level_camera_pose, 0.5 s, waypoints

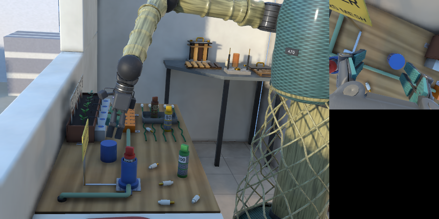R -151 491 1173, -22 97 -4, -18 0 98, 95. Camera 633, 2 33 95, 100 -6 0
R462623543478597496482500598095

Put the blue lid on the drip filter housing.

R456633556499600499482501598095
